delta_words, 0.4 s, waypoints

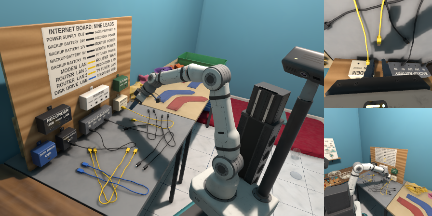R -117 605 1126, -55 83 9, -16 0 -99, 21. Base. Camera 1457, 5 47 88, 100 -10 0

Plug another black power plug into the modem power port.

R right 2 down 9 near 59 ccw 30 tipright 1 B500500500
